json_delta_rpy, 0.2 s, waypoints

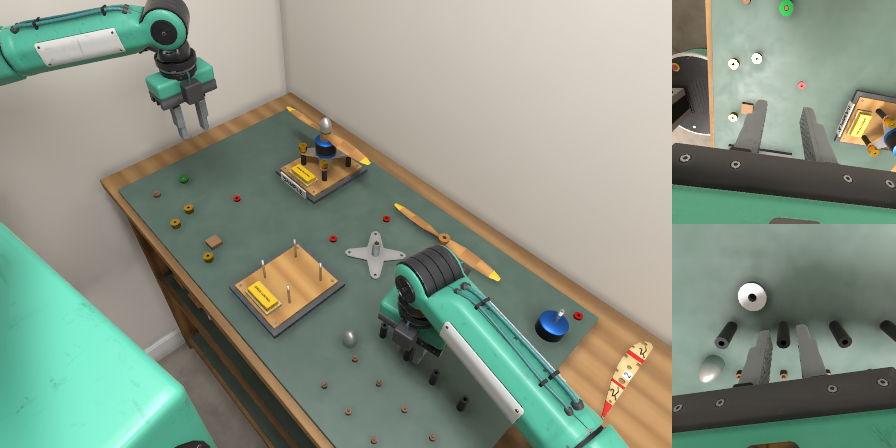R 483 -188 45, 0 -1 -100, -1 -100 1, 26. L 540 366 217, 0 0 -100, 99 -17 0, 35. Base. Camera 109 -305 769, 54 40 -74, 61 -79 1

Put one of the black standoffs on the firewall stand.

{"right": {"position": {"x": -0.4, "y": -0.1, "z": 0.2}, "grip": 0.01}, "left": {"position": {"x": 0.1, "y": -0.1, "z": 0.1}}, "base": {"forward": 0.0, "left": -0.1, "turn_left": 0.0}}
